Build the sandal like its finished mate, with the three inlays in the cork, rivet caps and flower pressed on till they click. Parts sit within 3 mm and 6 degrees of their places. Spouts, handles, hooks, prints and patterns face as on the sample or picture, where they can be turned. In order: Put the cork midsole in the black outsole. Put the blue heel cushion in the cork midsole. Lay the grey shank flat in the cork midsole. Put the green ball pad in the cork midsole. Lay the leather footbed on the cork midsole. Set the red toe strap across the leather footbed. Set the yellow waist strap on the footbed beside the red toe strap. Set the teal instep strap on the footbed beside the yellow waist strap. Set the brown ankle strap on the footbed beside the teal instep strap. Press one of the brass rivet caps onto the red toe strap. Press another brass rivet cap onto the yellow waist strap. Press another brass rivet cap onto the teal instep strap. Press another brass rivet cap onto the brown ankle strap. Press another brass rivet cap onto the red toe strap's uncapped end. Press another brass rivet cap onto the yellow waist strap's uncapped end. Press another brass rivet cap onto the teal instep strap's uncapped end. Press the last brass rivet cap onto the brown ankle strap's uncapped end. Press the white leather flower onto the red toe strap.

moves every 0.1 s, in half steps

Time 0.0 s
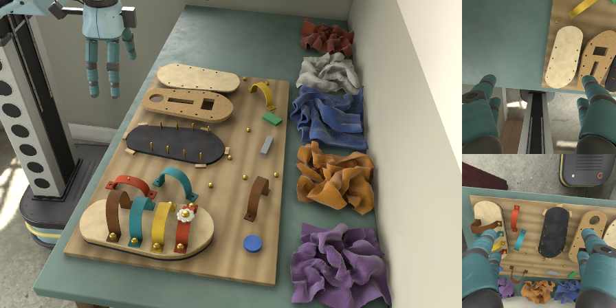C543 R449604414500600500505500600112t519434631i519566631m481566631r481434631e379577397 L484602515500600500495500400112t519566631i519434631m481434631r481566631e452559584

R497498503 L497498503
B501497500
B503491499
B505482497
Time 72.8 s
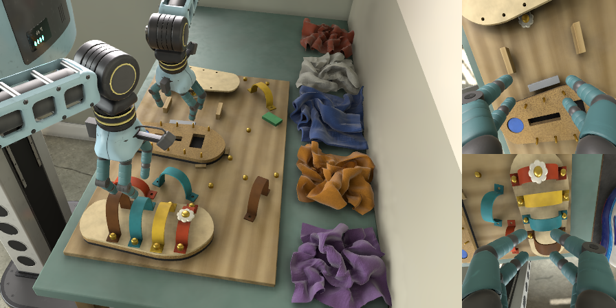C543 R460631370500600500475500403030t519477631i519523631m481524631r481476631e407569315 L474647447503596528592508462071t519544631i519457631m481457631r481544631e476578507

L508512527513436480500
L505520520510448483500
L504528512506464487500e501508492
L501526506503480492500e501508492
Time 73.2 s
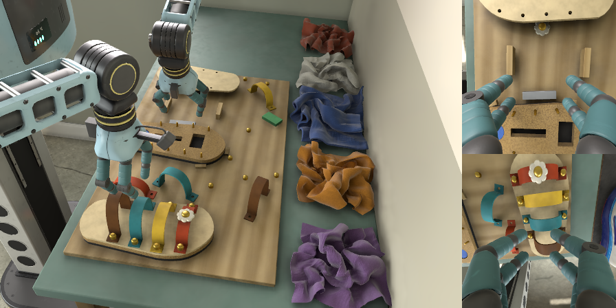C543 R460631370500600500475500403030t519477631i519523631m481524631r481476631e407569315 L475650450503594533599501489071t519544631i519457631m481457631r481544631e476579506

L499518504e501504490
hold
L498502502500500500500
hold
hold
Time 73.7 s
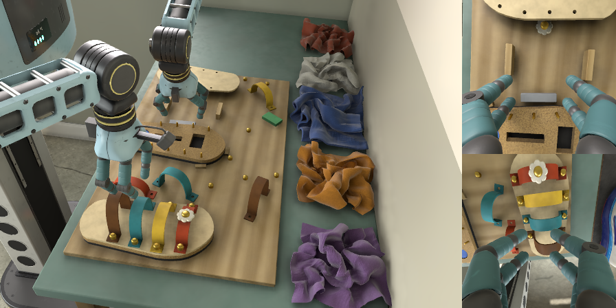C543 R460631370500600500475500403030t519477631i519523631m481524631r481476631e407569315 L475652450503594534600500492071t519544631i519457631m481457631r481544631e476579505

L498508502
L496518503
L496526503
L498526502
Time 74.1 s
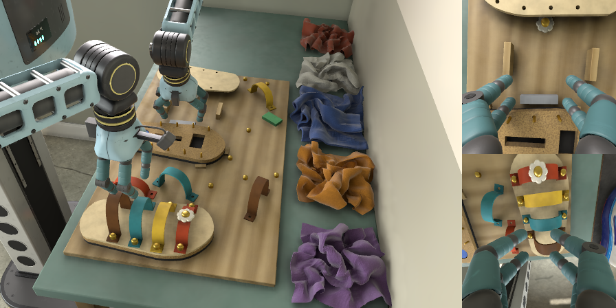C543 R460631370500600500475500403030t519477631i519523631m481524631r481476631e407569315 L475655450503594534600500492071t519544631i519457631m481457631r481544631e476580505

L498522502
L498516500
hold
hold
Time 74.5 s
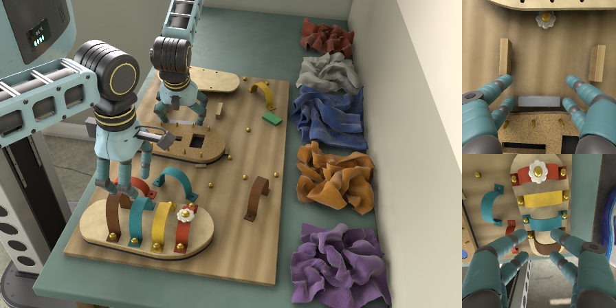C543 R460631370500600500475500403030t519477631i519523631m481524631r481476631e407569315 L475657450503594534600500492071t519544631i519457631m481457631r481544631e476582504

hold
L498500502
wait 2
Lt500495500i500506500m500505500r500495500
hold
Lt500495500r500495500
